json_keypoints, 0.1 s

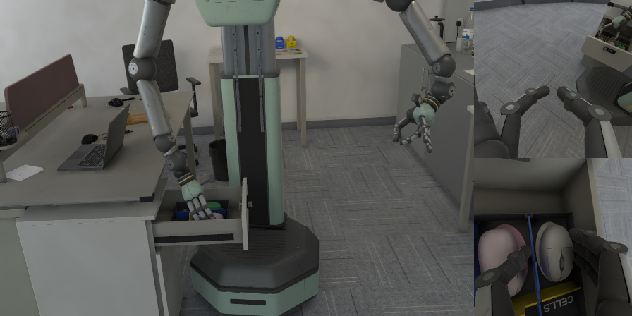R 290 -119 59, 27 50 -83, 93 7 35, 62, tips 0 -42 145, 23 31 147, 0 38 147, -23 40 147. L 209 537 326, 53 -63 -57, -77 -64 0, 10, tips 0 15 145, 23 -102 129, 0 -12 147, -23 -101 131. Base. Camera 1793 284 912, -91 -17 -38, -16 99 -6
{"right": {"points": [257.5, -178.5, 157.8, 251.5, -122.0, 44.4, 328.1, -116.0, 73.0], "thumb": [0.0, -41.6, 144.8], "index": [23.0, 30.7, 146.5], "middle": [0.0, 38.1, 146.6], "ring": [-23.0, 40.4, 146.6]}, "left": {"points": [145.5, 612.7, 394.2, 197.9, 527.7, 326.0, 220.5, 546.7, 326.1], "thumb": [0.0, 14.7, 145.2], "index": [23.0, -102.3, 128.8], "middle": [0.0, -12.5, 146.7], "ring": [-23.0, -101.0, 130.7]}, "base": [0.0, 0.0, 0.000]}

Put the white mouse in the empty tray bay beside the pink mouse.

{"right": {"points": [257.6, -179.2, 167.5, 251.6, -122.9, 54.0, 328.4, -116.8, 82.8], "thumb": [0.0, -41.8, 144.8], "index": [23.0, 30.8, 146.4], "middle": [0.0, 38.4, 146.7], "ring": [-23.0, 46.8, 146.4]}, "left": {"points": [145.5, 604.2, 392.5, 197.0, 517.2, 326.1, 220.2, 536.1, 326.2], "thumb": [0.0, 15.2, 145.3], "index": [23.0, -102.4, 128.7], "middle": [0.0, -12.8, 146.9], "ring": [-23.0, -103.5, 129.0]}}
